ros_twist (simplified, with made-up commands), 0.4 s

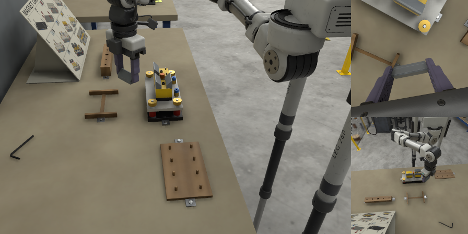R 655 -116 161, 1 0 -100, -66 75 0, 56. Base. Camera 611 727 608, -9 -81 -58, -99 10 2

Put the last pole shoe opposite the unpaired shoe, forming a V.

twist: {linear: {x: -0.194, y: -0.202, z: -0.002}, angular: {x: -0.02, y: 0.01, z: -1.30}}
gripper: {position: 0.046}
cmd_vel: {linear: {x: 0.000, y: 0.000}, angular: {z: 0.000}}
